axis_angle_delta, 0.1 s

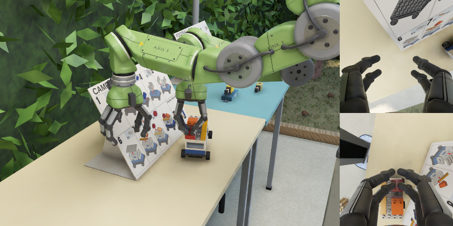R 354 64 132, -8 15 -98, 90 43 -1, 3, tips 19 -9 146, 18 10 147, -18 10 146, -18 -9 147. L 452 244 160, 2 0 -100, -38 -93 0, 71, tips 18 43 146, 18 -43 145, -18 -43 145, -18 43 145. Base. Camera -162 934 629, 51 -76 -40, -83 -56 0

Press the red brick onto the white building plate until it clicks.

right position: 0.1 0.1 0.5; rotation: -0.91 -0.41 0.01 0.5; gripper: 0.3; thumb: 0.0 0.0 0.0; index: 0.0 0.0 0.0; middle: 0.0 0.0 0.0; ring: 0.0 0.1 0.0
left position: 0.0 0.0 0.0; rotation: 0.86 0.50 0.02 0.1; thumb: 0.0 0.0 0.0; index: 0.0 0.0 0.0; middle: 0.0 0.0 0.1; ring: 0.0 0.0 0.0
base: 0.0 0.0 0.0
